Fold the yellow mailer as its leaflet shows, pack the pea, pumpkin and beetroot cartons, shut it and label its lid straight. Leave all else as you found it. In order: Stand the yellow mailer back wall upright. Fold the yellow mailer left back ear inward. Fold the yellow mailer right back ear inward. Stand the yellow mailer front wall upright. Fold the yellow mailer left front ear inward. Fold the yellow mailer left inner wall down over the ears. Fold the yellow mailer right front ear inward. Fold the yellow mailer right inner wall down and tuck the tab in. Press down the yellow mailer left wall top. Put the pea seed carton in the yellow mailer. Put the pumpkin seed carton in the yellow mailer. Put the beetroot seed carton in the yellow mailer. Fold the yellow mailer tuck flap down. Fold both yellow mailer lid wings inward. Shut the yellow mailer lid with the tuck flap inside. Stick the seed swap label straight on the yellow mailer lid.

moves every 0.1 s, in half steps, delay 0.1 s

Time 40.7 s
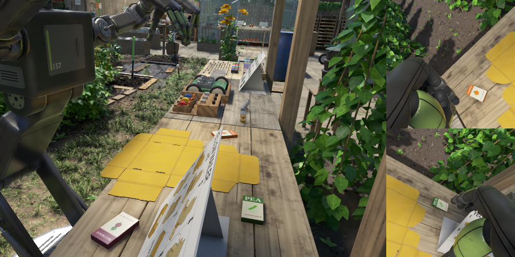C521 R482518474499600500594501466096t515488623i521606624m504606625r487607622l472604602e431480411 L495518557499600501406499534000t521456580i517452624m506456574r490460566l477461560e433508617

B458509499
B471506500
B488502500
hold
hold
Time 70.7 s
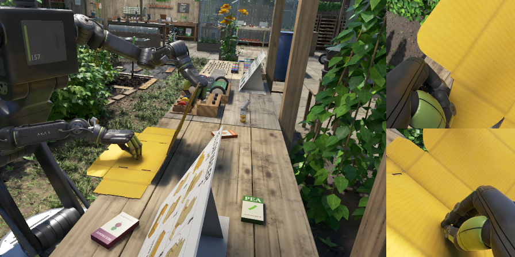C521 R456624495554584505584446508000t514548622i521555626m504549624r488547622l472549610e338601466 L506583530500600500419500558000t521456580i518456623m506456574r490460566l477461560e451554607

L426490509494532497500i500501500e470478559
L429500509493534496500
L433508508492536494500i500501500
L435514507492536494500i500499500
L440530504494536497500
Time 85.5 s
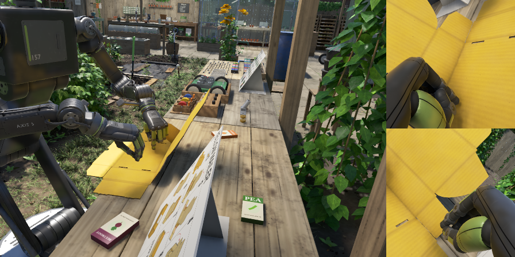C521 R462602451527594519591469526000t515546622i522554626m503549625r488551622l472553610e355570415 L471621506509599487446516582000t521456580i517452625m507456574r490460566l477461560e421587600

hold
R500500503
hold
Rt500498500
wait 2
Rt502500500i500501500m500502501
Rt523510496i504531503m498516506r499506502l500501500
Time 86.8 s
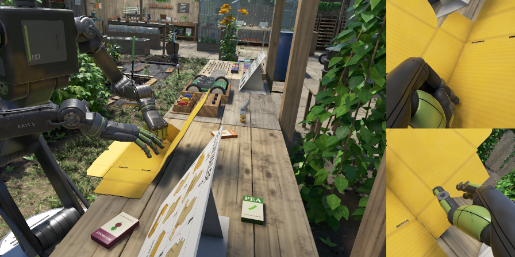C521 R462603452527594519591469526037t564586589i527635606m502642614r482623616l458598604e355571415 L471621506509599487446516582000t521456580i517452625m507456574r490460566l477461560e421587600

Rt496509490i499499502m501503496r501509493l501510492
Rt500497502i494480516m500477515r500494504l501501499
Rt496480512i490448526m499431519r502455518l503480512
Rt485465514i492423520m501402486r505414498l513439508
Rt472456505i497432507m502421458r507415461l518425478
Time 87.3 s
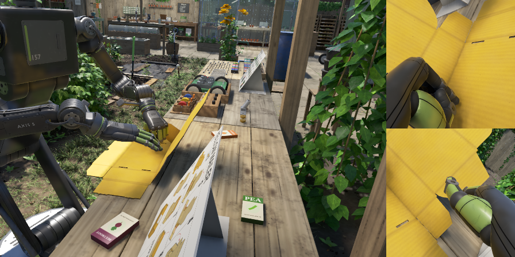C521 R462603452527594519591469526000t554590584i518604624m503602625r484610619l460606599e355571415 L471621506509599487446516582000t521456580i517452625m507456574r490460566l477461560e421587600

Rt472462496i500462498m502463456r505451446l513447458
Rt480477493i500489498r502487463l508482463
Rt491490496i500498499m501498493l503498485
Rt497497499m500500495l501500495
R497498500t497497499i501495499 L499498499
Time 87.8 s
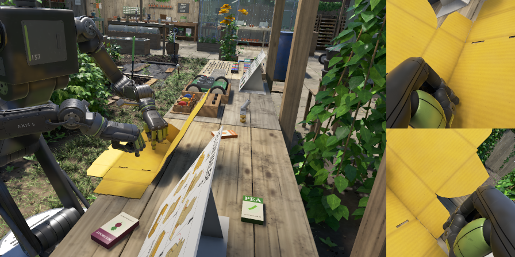C521 R462603452527594519591469526000t524547581i517552625m506543577r490540567l477538561e355571415 L471621506509599487446516582000t521456580i517452625m507456574r490460566l477461560e421587600

R497498497i500496499 L499498496 B500500502
R495498494500502500500i500496499 L499498493500502500500 B499499505
R493498490i500499500 L500498489500504500500 B498499507
R492498488500504500500 L500496486500504500500 B498499509
R492498486500506500500 L499496484500504500500 B498499511
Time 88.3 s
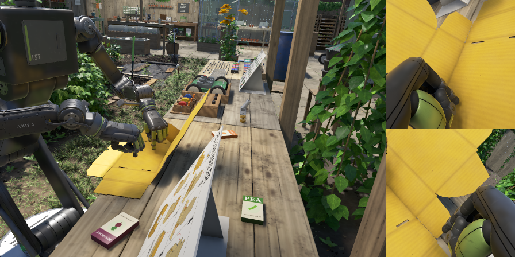C521 R462603452527595519591469527000t521545580i517548625m506544574r490540566l477539560e355570415 L471621506508599487446516583000t521456580i517452625m507456574r490460566l477461560e420588600

R491498481500506500500i500499500 L501498480500506500500 B497498514
R488498478500506500500 L502498476500506500500 B497498515
R487496477500506500500 L499498473500506500500 B497497517
R488496476500506500500 L501498472500508500500 B497497518
R487498471500508500500 L502498470500508500500 B496497520
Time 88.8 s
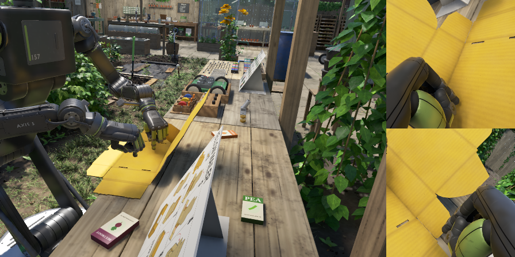C521 R462602452527595519591469527000t521544580i517548624m506544574r490540566l477539560e356569412 L471621506508599487446515583000t521456580i517452625m507456574r490460566l477461560e417588598

R485500470500508500500 L501496469499508499500 B496497521
R484498471500508500500 L501498469499508499500 B495497522
R485496470500510500500 L501498466500508500500 B495497523
R484498468500510500500 L502498465500510500500 B496497523
R484498468500510500500 L502496465500510500500 B496497523
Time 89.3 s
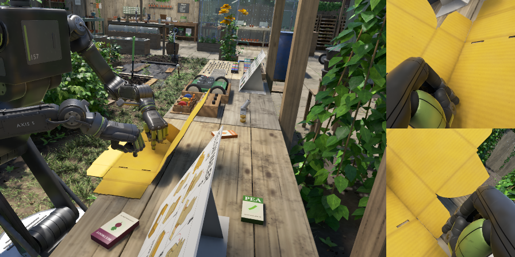C521 R462602452527594519591469526000t521544580i517548624m506544574r490540566l477539560e357568410 L471621506508599487445516582000t521456580i517452625m507456574r490460566l477461560e413587595

R485500467500508500500 L504498463500510500500 B495497523
R484500468500508500500 L502498465500508500500 B495496524
R482496470500510500500 L501496466499508499500 B496496523
R484496471500510500500 L500498467499508499500 B496497522
R487498471500508500500 L502498468500508500500 B496497521
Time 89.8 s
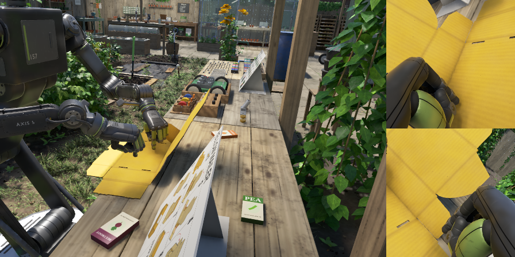C521 R462603452527594519591469526000t521544580i517548624m506544574r490540566l477539560e358566407 L471621506509599487445516582000t521456580i517452625m507456574r490460566l477461560e410587593

R488498473500508500500 L502498470500508500500 B496497521
R488498476500508500500 L502498473500508500500 B496497519
R488498478499506499500 L499498476500508500500 B496498518
R488498481500506500500 L501496477499506499500 B497498516
R489496483500506500500 L501498480499504499500 B498498514
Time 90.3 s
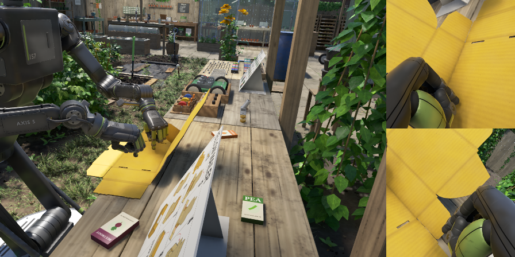C521 R462603452527594519591469527000t521544580i517548624m506544574r490540566l477539560e359564405 L471621507508599487445515582000t521456580i517452625m507456574r490460566l477461560e406585590

R492498486 L502498484500504500500 B498498511
R493498487500504500500 L502496487500504500500 B498499509
R495498491 L499498490500504500500 B498499508
R496498496 L497498494 B499499506
R496498498
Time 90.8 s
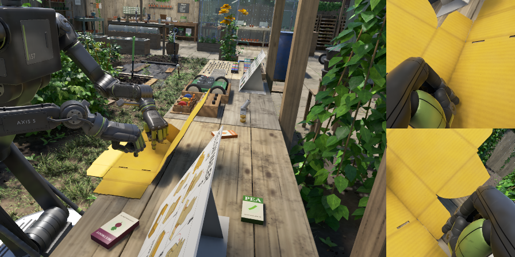C521 R463603452527594520591469527000t521544580i517548624m506544574r490540566l477539560e360563403 L471621507508599487445515582000t521456580i517452625m507456574r490460566l477461560e405584589

R497498500 L500498500
hold
hold
hold
L497504503
L493516504500502500500
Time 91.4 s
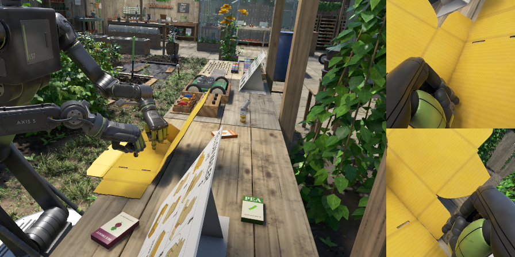C521 R463603452527594520591469527000t521544580i517548624m506544574r490540566l477539560e360563403 L471621507509599487445515582000t521456580i517452625m507456574r490460566l477461560e404584589

L493526504
L494522503
L494520503
L496522504
L496524504i500498501
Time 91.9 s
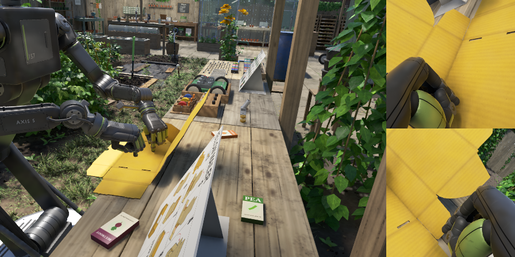C521 R462602452527594520591469527000t521544580i517548624m506544574r490540566l477539560e360563403 L471624507510599486446517582000t521456580i517454624m507456574r490460566l477461560e403585589

hold
Li499496501
hold
hold
R522526474504512496500 L493526507i499497501
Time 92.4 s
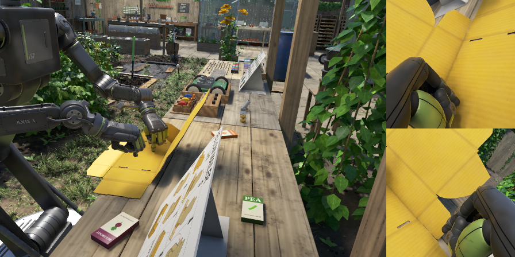C521 R462603452527594520591469527000t521544580i517548624m506544574r490540566l477539560e360563403 L471624506510598486446517582000t521456580i518454623m507456574r490460566l477461560e404585589

R545550449507522490500 L493528507i499496502
R562554458507516487500 L493530507
R573542481503508486500 Li499497501
R571532499502504487500 Li499494502
R560526514500502489500
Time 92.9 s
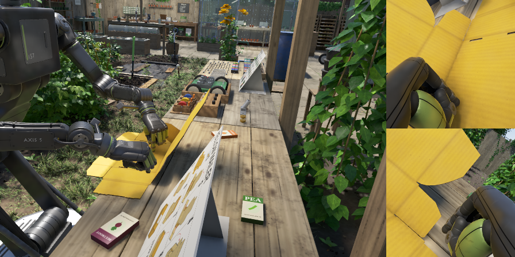C521 R475613444536591521590460516000t521544580i517548624m506544574r490540566l477539560e365569408 L471624506510598485446518582000t521456580i518455624m507456574r490460566l477461560e403585589

R536512535500502489500
R507500551502502490500 Li499492502
R478488543
R457480527503500500500
R446476515503500503500
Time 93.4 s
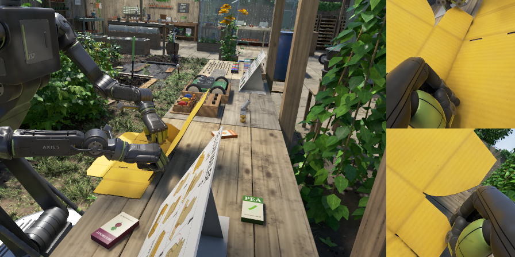C521 R480615453544587522587453513000t521544580i517548625m506544574r490540566l477539560e365578417 L471624506510598485446518582000t521456580i518455624m507456574r490460566l477461560e403585589

R443478512503500506500
R446486521505500509500 Li498492503
R450494531507498513500
R458496540502498517500i500498499 Li498491503
R469498549499500520500 Li499493502
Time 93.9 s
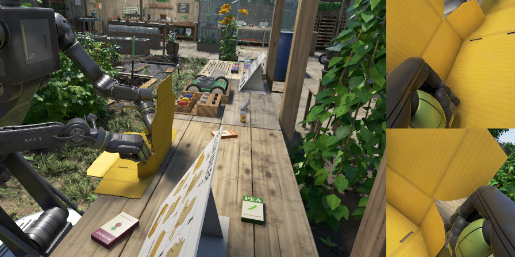C521 R466611458538589525590458512000t521544580i517549625m506544574r490540566l477539560e356579415 L471624506510598485446518582000t521456580i517454624m507456574r490460566l477461560e403585589

R483502558498502518500i501497499
R498508559497500517500i500501500 Li498490503
R516510549495502524500i500501500
R527508538493502531500i500501500
R533504532492502529500i499503501 Li498490503
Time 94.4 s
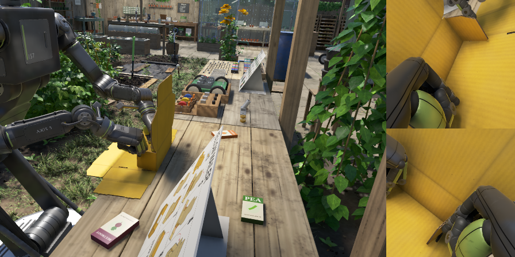C521 R462612472521595523596475512000t521544580i517548624m506544574r490540566l477539560e363584423 L470624507510598485446518582000t521456580i517453624m507456574r490460566l477461560e403585589

R536506532489502524500i499503501
R539514535487500507500i500498499 Li498489503
R539520535486498488500i500502501
R533528529489500486500i500499500
R528530521492502488500i500499500m501500500
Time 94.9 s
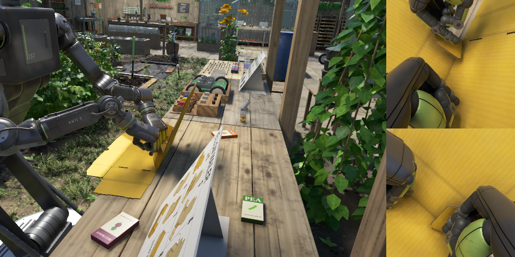C521 R472616481512599512598487513000t521544580i517550625m506544574r490540566l477539560e379585435 L470624507510598485446518582000t521456580i517453624m507456574r490460566l477461560e403585589

R518520510 Li498489503
Ri500498500
Ri500501500
Ri500499500m499500500
Ri500501500
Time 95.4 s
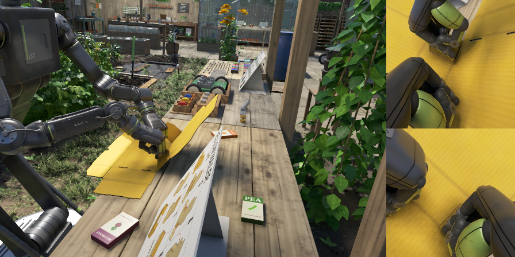C521 R475620483515598509598484512000t521544580i517547624m507544574r490540566l477539560e379586438 L470624507510598485446518582000t521456580i517453624m507456574r490460566l477461560e403585589

hold
hold
Ri499502501
R501502499i499503501 Li498488503
R503502497i500502501
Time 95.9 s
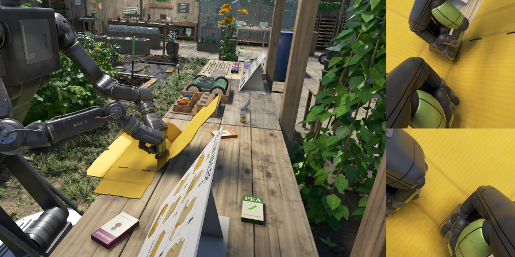C521 R475620483515598509598484512000t521544580i517547624m506543574r490540566l477539560e379586438 L470624507510598485446518582000t521456580i517453624m507456574r490460566l477461560e403585589

Ri500499500
R504500499
Li498487503
hold
hold
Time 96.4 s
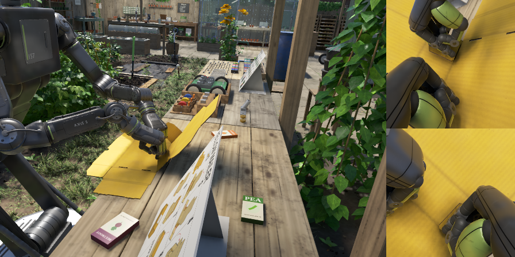C521 R476620483515598509598484512000t521544580i517547624m506543574r490540566l477539560e380586438 L470624507510598485446518582000t521456580i517453624m507456574r490460566l477461560e403585589

hold
hold
Li498486503
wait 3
R499500499i500501500 Li497485503
R495496494
R479488484504498504500
R464480473507498510500
R463478461510500513500 Li497484504
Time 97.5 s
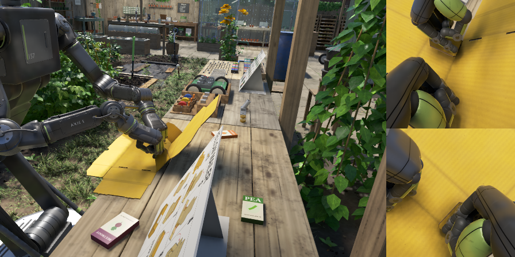C521 R472618481513599511598486513000t521544580i517547624m506543574r490540566l477539560e378585435 L470624507510598485446518582000t521456580i517453624m507456574r490460566l477461560e403585589

R475476453511502517500
R496464455508502514500 Li497485503
R517444462505500509500i500498500 Li497484504
R531434468 Li497481504
R532432473501500499500i500499500 Li498486504
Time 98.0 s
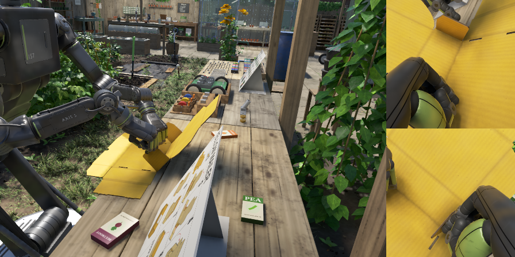C521 R470607470503598518599495511000t521544580i517547624m506543574r490540566l477539560e377580426 L470624507510598485446518582000t521456580i517452624m507456574r490460566l477461560e403585589

R505450487500498489500i500501501
R470472503501498477500 Li497481504
R443490515502498470500 Li497484504
R431498521502496465500 Li497486503
R430502522502494465500 L496528501
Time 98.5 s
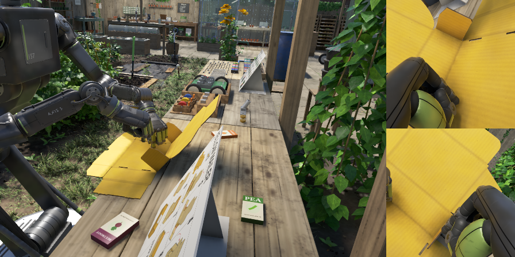C521 R462597470524595519596474513000t521544580i518547624m506543574r490540566l477539560e366581420 L470624507510598485446518582000t521456580i517452625m507456574r490460566l477461560e403585589

R430504525502494465500 Li497484503
R428504526502496465500 Li498487503
R430504525502496465500 Li498488503
R430504525502496465500 Li498490503
R430504525503496462500 Li498492503
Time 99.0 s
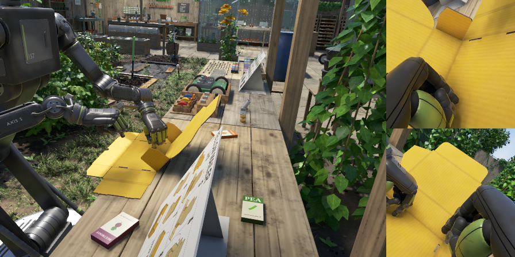C521 R444597477553582523581443516000t521544580i518547624m506543574r490540566l477539560e335586424 L470624507510598485446518582000t521456580i517451624m507456574r490460566l477461560e403585589

R430506525501494463500 Li499493503
R434506524501494466500 L496530504i499495502
R461504514502498479500 Li499496501
Li499497501
R503502500 Li500498501
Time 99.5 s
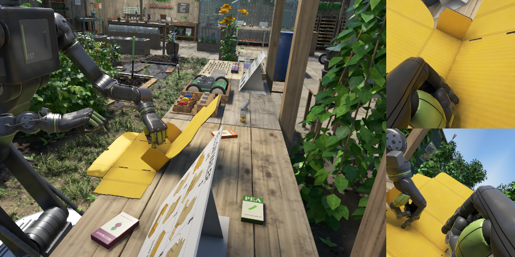C521 R431597482570566526564425517000t521544580i518547624m506543574r490540566l477539560e314586434 L470624507510598485446518582000t521456580i517451624m507456574r490460566l477461560e403585589

R504502499 Li500500501
Ri499502501 Li500500501
Rt499500507i498512503m500501504r500500501 L493532504i500501500
Rt496487531i497540503m499511522r500500513l501499506
Rt496460542i500567493m498545540r498525542l499507529
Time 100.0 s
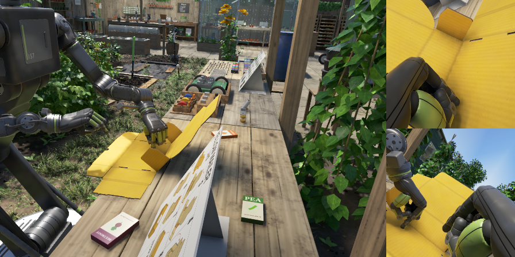C521 R431597482570566526564425517000t520543591i515562628m506545582r490540570l478538561e314586435 L471624506510598485446518582000t521456580i518455624m507456574r490460566l477461560e403585588

Rt496431524i504564483m498577530r497562546l495541545 Li500502499
Rt496434498i505543480m499574509r497588520l491579523
Rt498459486i505519487r500567496l493578493 Li500503499
Rt499483488i503508493
Rt502492494r501509495
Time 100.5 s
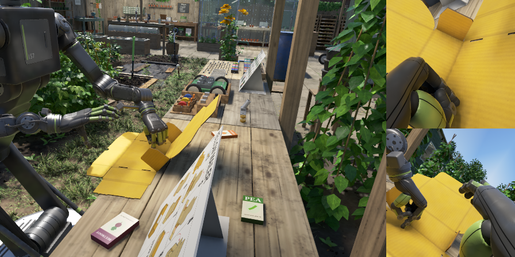C521 R431597482570567526564425517096t514467610i521629608m504629609r487628606l469621588e314586435 L471624506510598485446518582000t521456580i518456623m507456574r490460566l477461560e403585588

Rt501497497i500501499r500503498l500504495 Li500500499
R499504501501500499500t501502502i500495504m500495504r500496504l502495505
R480522505503498486500t500505504l502495505 Li500501499
R460540510506494472500i500496504m500495504r500495504l501496504 Li500501500
R456552511509494469500t500504504i500496504m500496504r500495504l501499502 Li500502500
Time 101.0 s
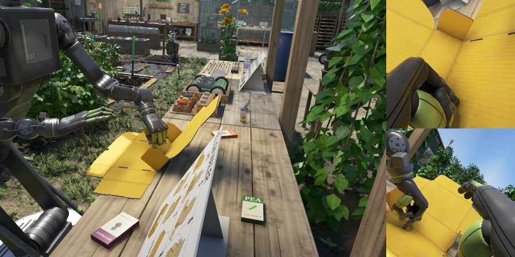C521 R428600482574561528559421517096t515468610i521625611m504625612r488626609l471619590e311586437 L471624506510598485446518582000t521456580i518455623m507456574r490460566l477461560e403585588

R464556509509496472500t500502502i500496503
R481558504506498478500t500502502 Li501505498
R500558500505498485500t500501500i500498501 L493532507i501504498
R524540499503500492500t500507504i500495503m500497501 L493534507
R541518503502500496500t499500500i500501500m500499500 Li501505498
